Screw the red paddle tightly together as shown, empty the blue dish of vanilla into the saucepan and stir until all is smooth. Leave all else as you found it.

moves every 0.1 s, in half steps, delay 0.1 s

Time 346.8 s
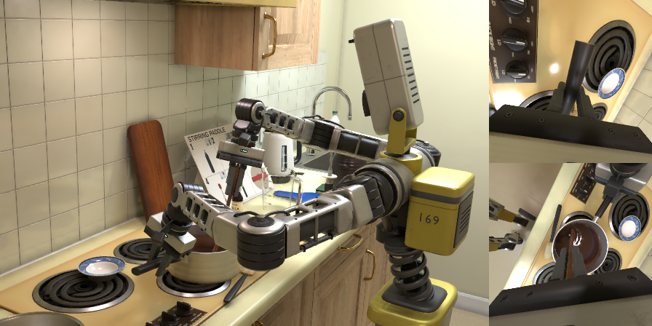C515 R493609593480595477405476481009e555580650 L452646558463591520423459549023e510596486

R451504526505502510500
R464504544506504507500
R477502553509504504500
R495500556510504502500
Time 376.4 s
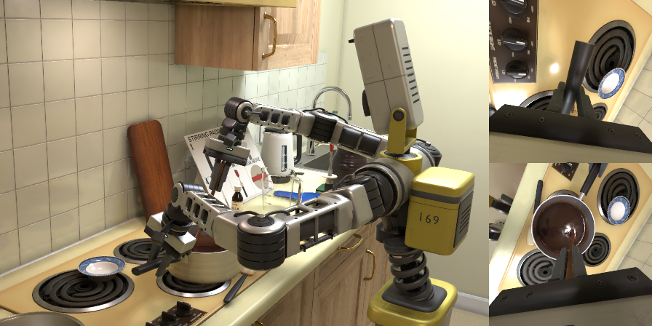C515 R487610610475596487406473481009e559573657 L452646558463591520423459549023e510596486

R552496516502500490500
R552494503502500490500
R550494492499500491500
R547496480495498490500
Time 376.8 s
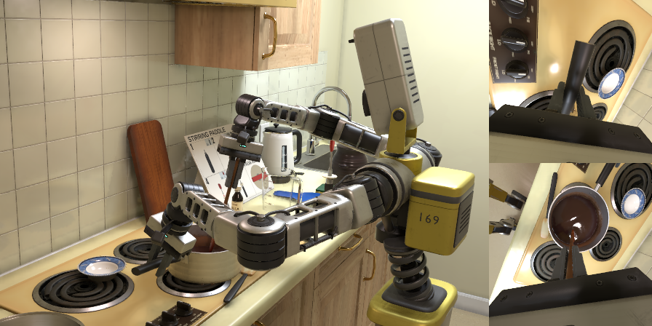C515 R497609612481598489404479481009e562572664 L452646558463591520423459549023e510596486

R541500471494498487500
R528500462493498491500
R517500455491498495500
R504500450489498496500
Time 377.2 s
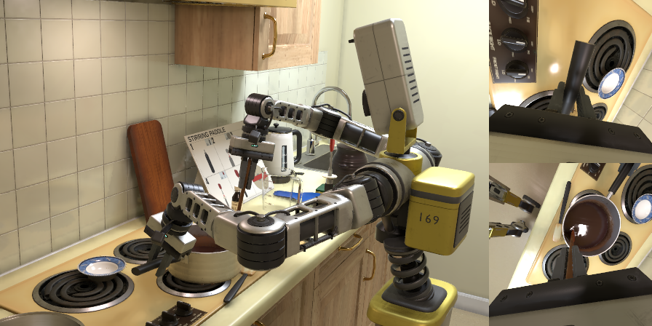C515 R505608606486598486403483481009e562572663 L452646558463591520423459549023e510596486

R492502450487498499500
R477506455489498502500
R466506461490498505500
R458504471495500509500
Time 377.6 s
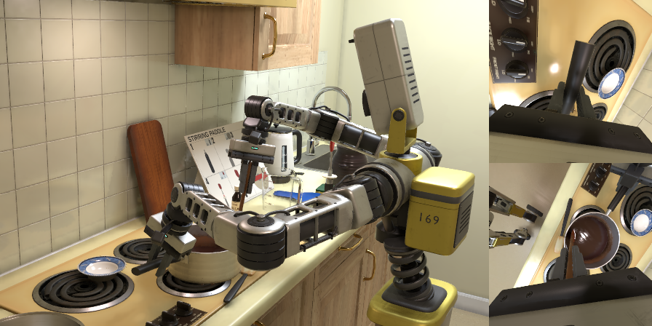C515 R502609596486597478403482481009e558574656 L452646558463591520423459549023e510596486

R452504479496500511500
R449504489498500510500
R445504498500500511500
R446504511503502510500
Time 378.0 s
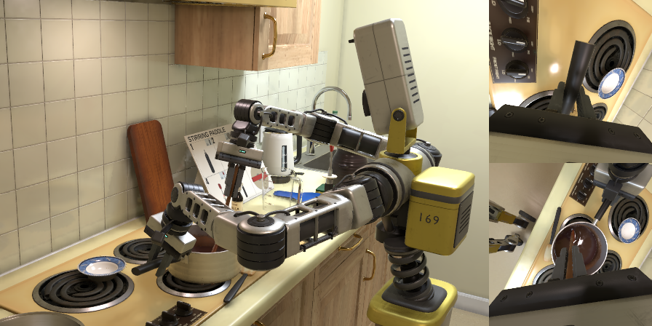C515 R492609592480595476405475481009e556575650 L452646558463591520423459549023e510596486

R450504523503502510500
R460504536505502508500
R471502547509502505500
R488500553510504502500
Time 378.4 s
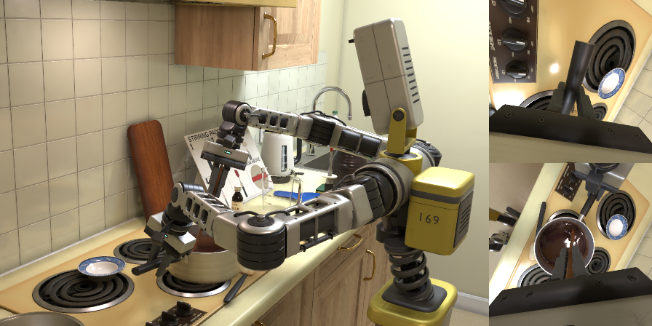C515 R482610597474594479406470482009e555575648 L452646558463591520423459549023e510596486

R505498553509504499500
R523498550510502497500
R535496544508502495500
R543496532505502493500
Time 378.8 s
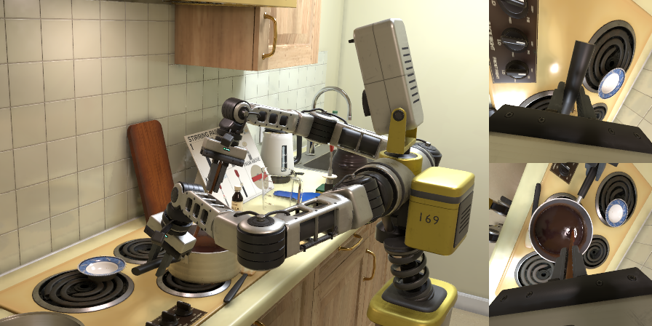C515 R484610608474596487406472481009e558573655 L452646558463591520423459549023e510596486

R547496523504500491500
R551496513504500491500
R551494503502500490500
R549496491497500490500
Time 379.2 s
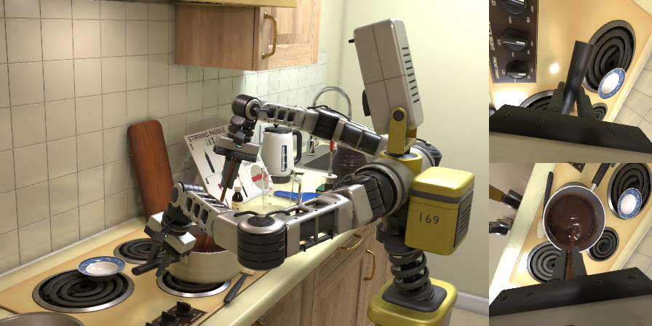C515 R495609613480597489404478481009e561572662 L452646558463591520423459549023e510596486

R546496481495498490500
R541498471494498489500
R532500463493498491500
R519500458491498495500
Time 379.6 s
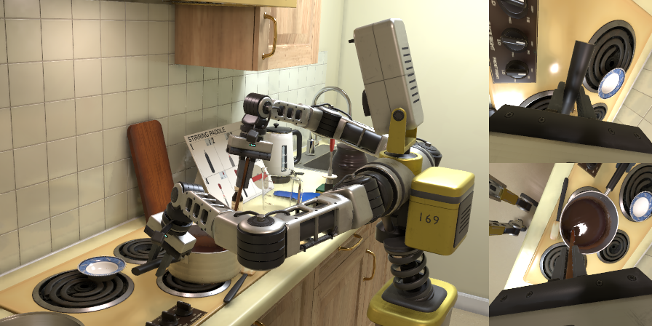C515 R504608608486598486403483481009e562572664 L452646558463591520423459549023e510596486

R507500454491498496500
R494502450490498498500
R480504452489498502500
R467506457488498504500
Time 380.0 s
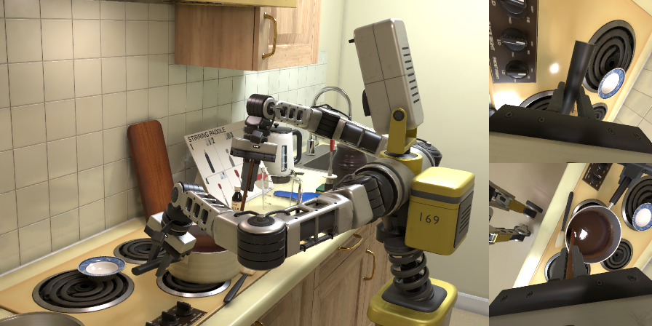C515 R504608599487597482403483481009e560573659 L452646558463591520423459549023e510596486

R459506467491498507500
R453504477495500509500
R449504487498500510500
R446504496500500511500
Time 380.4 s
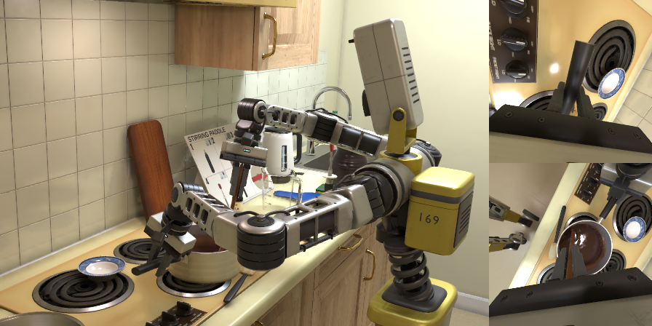C515 R496609592483596476404478481009e557574652 L452646558463591520423459549023e510596486

R446504507502502511500
R451504522503502510500
R456504535505502508500
R470502549509504505500
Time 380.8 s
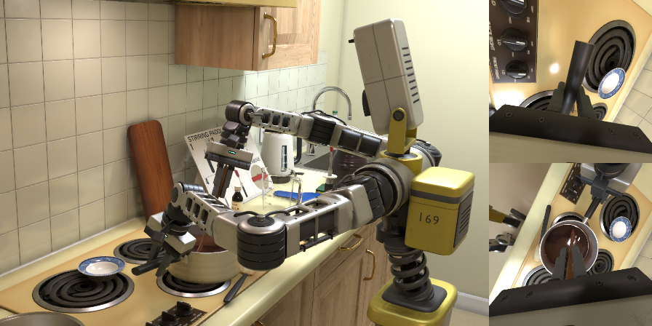C515 R485610595476594478406472481009e555575647 L452646558463591520423459549023e510596486

R487500555509504504500
R506498556511502500500
R522498549510502497500
R535496542508502495500
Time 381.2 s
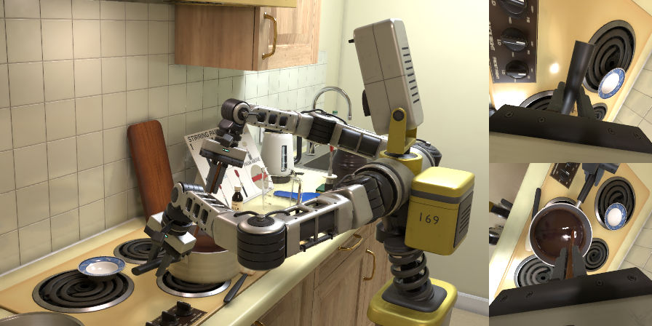C515 R483610606474595485406471481009e557574653 L452646558463591520423459549023e510596486

R545496533505502491500
R550496521504500491500
R552496510502500490500
R551496496500500489500
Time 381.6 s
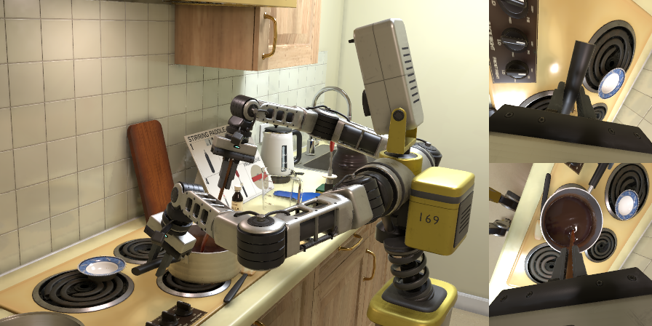C515 R493609612479597489405477481009e561572661 L452646558463591520423459549023e510596486

R549496485497500490500
R541496471495498492500
R533498459491498490500
R513502449490498492500
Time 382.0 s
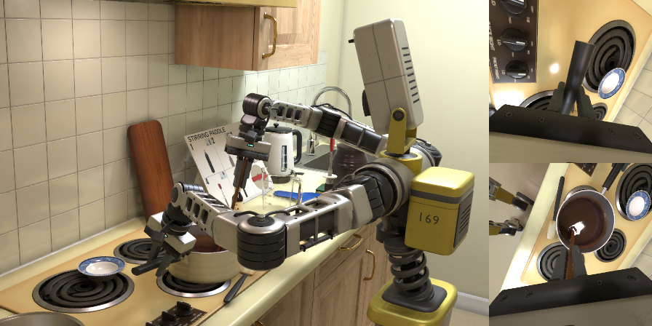C515 R502608608484598487404482481009e562572663 L452646558463591520423459549023e510596486

R494502450489498500500
R481502454489498502500
R477504465490498505500
R484504481
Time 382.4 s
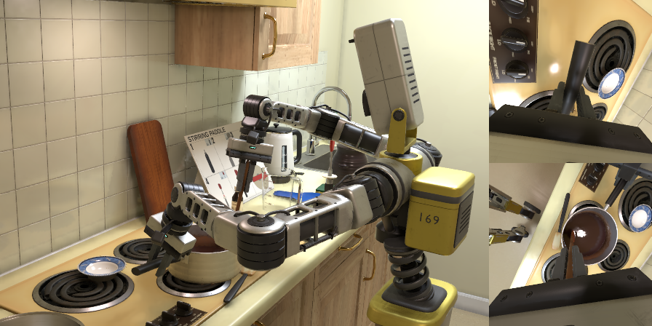C515 R501608598485597481404482481009e559573658 L452646558463591520423459549023e510596486

hold
hold
hold
hold
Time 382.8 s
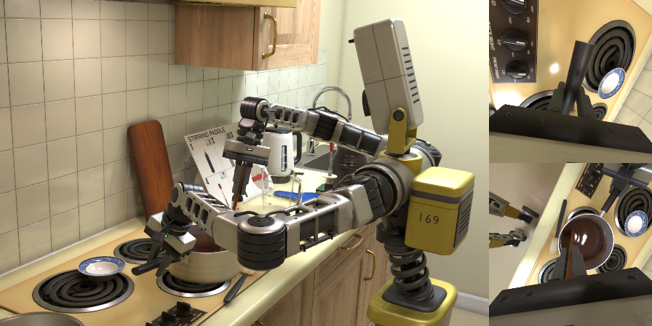C515 R500609597484596479404480481009e559573658 L452646558463591520423459549023e510596486

hold
hold
hold
hold
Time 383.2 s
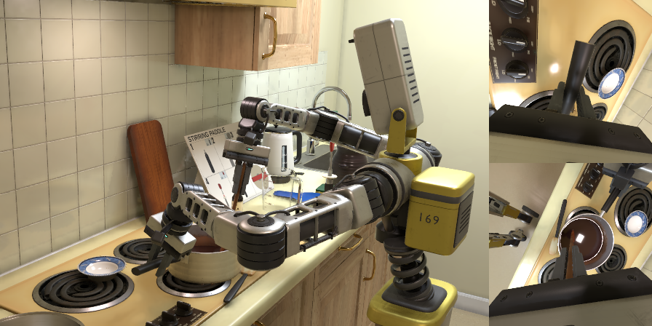C515 R500609597484596479404480481009e559573658 L452646558463591520423459549023e510596486

hold
R498500499
hold
hold
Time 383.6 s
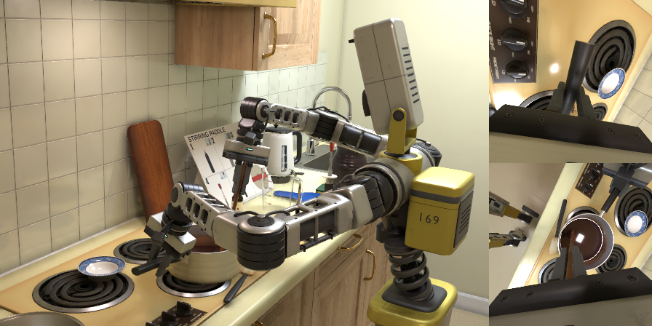C515 R500609597484596479404480481009e559573657 L452646558463591520423459549023e510596486

hold
hold
hold
hold
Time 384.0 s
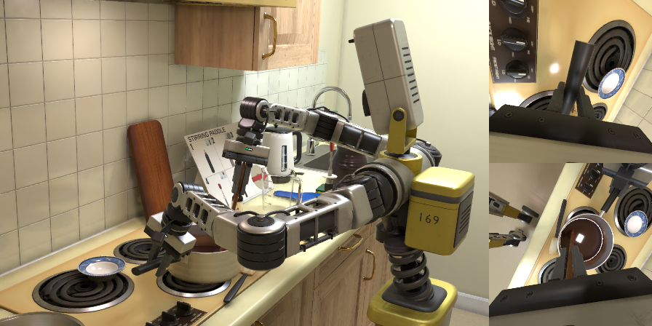C515 R500609597484596479404480481009e559573657 L452646558463591520423459549023e510596486

hold
hold
hold
hold
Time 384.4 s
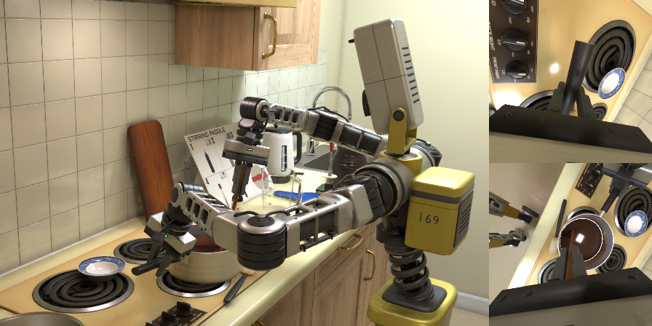C515 R500609597484596479404480481009e559573657 L452646558463591520423459549023e510596486

hold
hold
hold
hold
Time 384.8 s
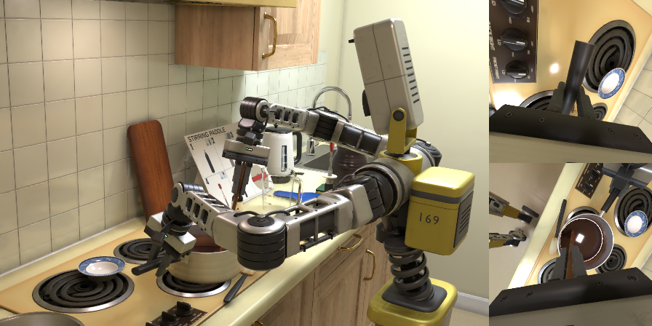C515 R500609597484596479404480481009e559573657 L452646558463591520423459549023e510596486

hold
hold
R500482511504500489500
R503464520506500479500
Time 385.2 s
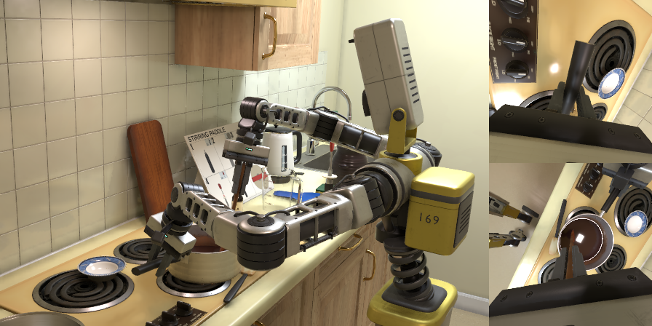C515 R500609597485597480404481481009e559572656 L452646558463591520423459549023e510596486

R508466523507500477500
R513480522508500480500
R512494520505500487500
R509504514504500495500
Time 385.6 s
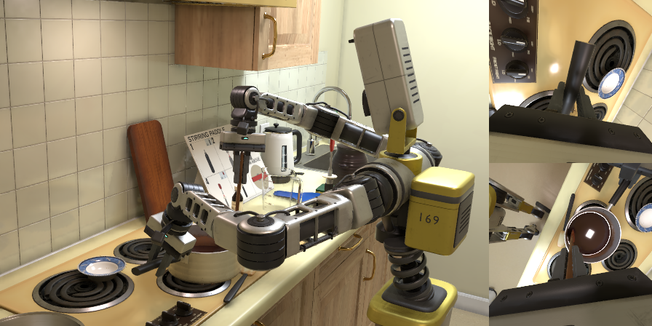C515 R502602602500599485402497480009e558569651 L452646558463591520423459549023e510596486

R505514508
R501522503501500498500
R500522500
R498516499500500500500
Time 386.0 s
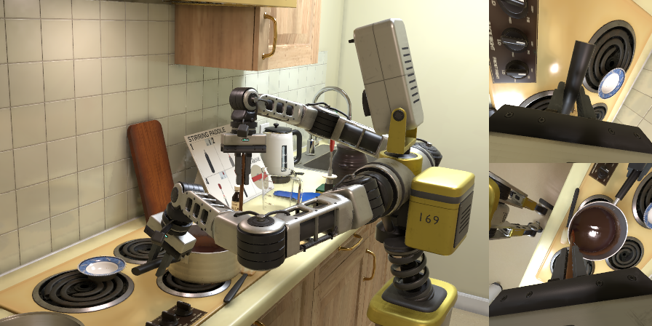C515 R503606604502599486402499480009e558571652 L452646558463591520423459549023e510596486

R492510499500500506500
R486506497498500510500
R480504496495502517500
R472506495495500524500
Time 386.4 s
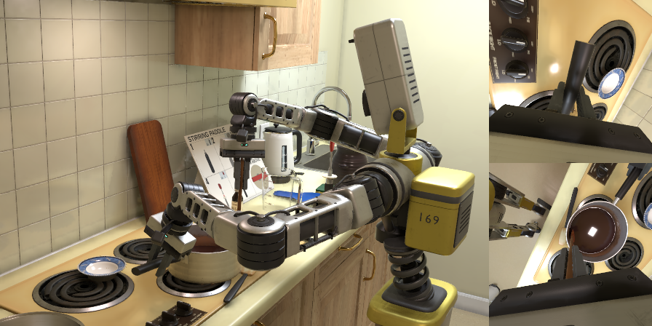C515 R501608603498599485402495480009e558572654 L452646558463591519423459549023e510596486

R469508497494500526500
R467510496494500526500
R470506495496500520500
R471498493498500512500
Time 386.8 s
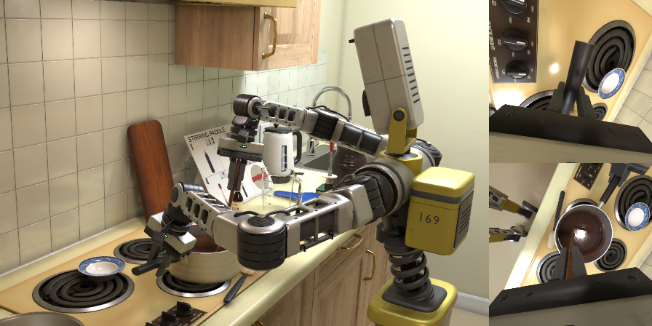C515 R495608602483597482404479481009e559573657 L452646558463591519423459549023e510596486

R462490481496500509500
R457482468495500509500
R453482460495498509500
R454488463495498509500
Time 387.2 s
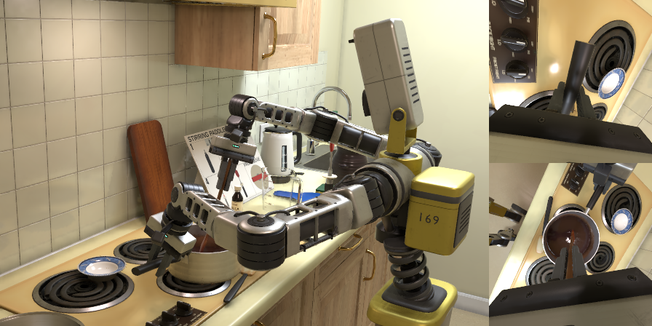C515 R487606597476595479406473482009e556572648 L452646558463591519423459549023e510596486

R465498474495500507500
R481506484496500505500
R491516495
R498522499
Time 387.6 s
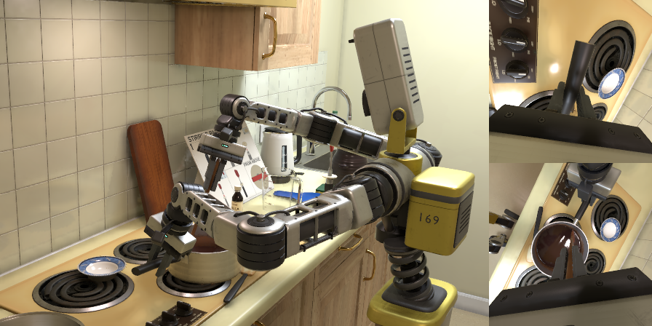C515 R481606592473593476407468482009e555573643 L452646558463591519423459549023e510596486

R500520500
R502514501
R509508504500500500500
R518504509501500498500
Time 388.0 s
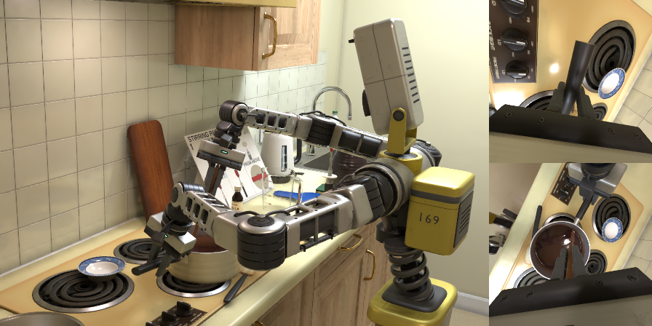C515 R481610593473593476407468482009e555575645 L452646558463591519423459549023e510596486

R529500518502500494500
R542498525504500491500
R545494528505500491500
R541494527505502493500
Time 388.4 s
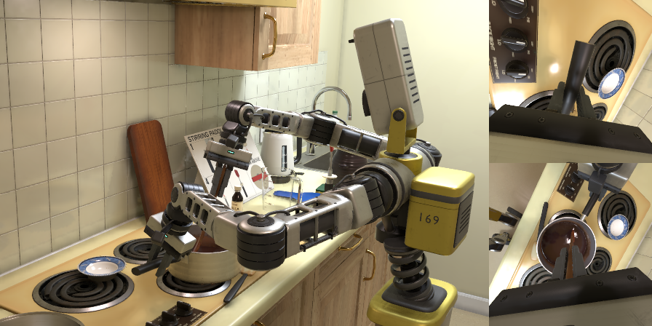C515 R488610597477595478406473481009e557574653 L452646558463591520423459549023e510596486

R534492518503502493500
R525490512503500493500
R522480521504500489500
R520472536509500482500
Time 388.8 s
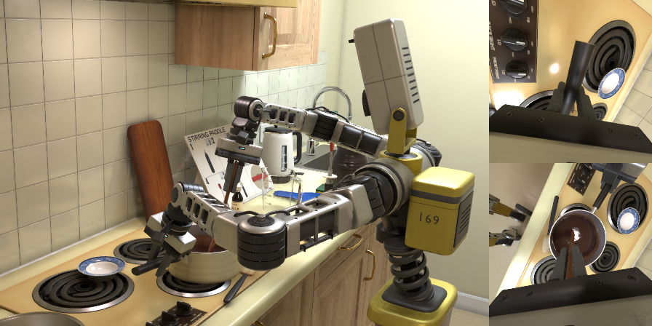C515 R495608600481596481404478481009e559572656 L452646558463591520423459549023e510596486

R520472542511500478500
R518480537510500480500
R511492526508500486500
R503504514505500493500
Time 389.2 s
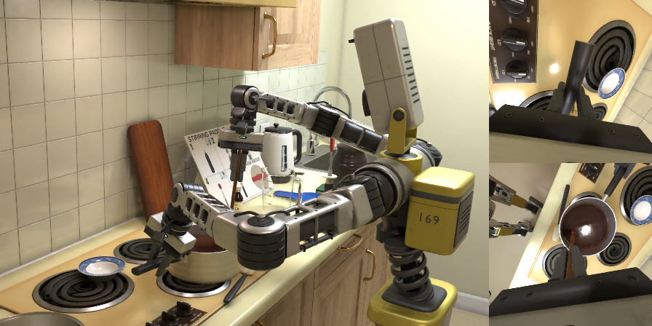C515 R499603609495599488402493481009e559569654 L452646558463591520423459549023e510596486

R500514506
R499522502
R500520500
R500516500
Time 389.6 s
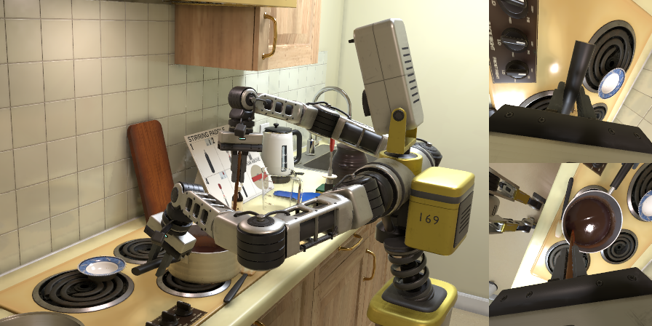C515 R499606610497599489402495480009e559570655 L452646558463591520423459549023e510596486

R498510499501500503500
R493506495500500506500
R487504489495500513500
R483504483493500519500
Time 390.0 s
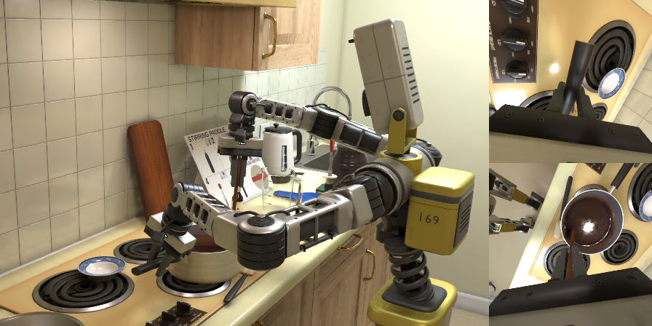C515 R498608609494599489402492480009e559571656 L452646558463591520423459549023e510596486

R480504479493500519500
R476506478493500519500
R477504482492500514500
R474496490496500509500
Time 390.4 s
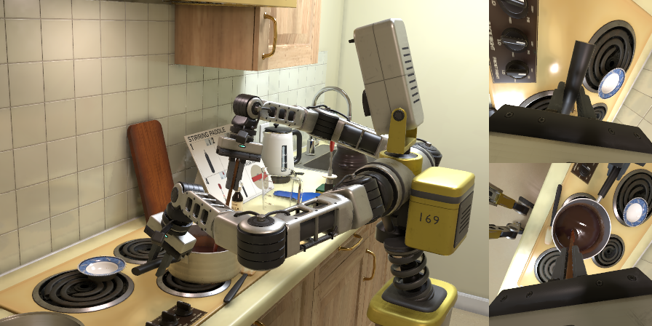C515 R494609605481597484404479481009e559573658 L452646558463591520423459549023e510596486

R460488487496500509500
R449482482496500509500
R443484480496498509500
R443490480498498510500
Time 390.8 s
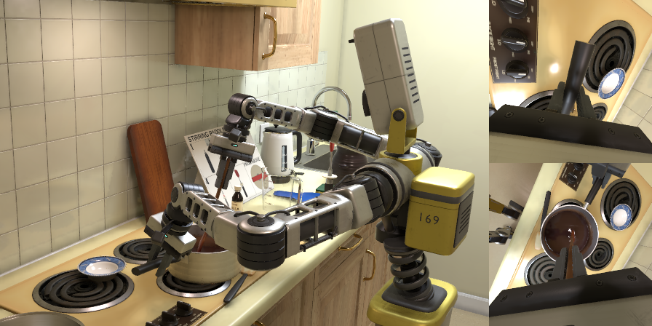C515 R485606602476595481406472482009e556572649 L452646558463591520423459549023e510596486

R455500484498500510500
R468506490
R484516496499500504500
R496522499
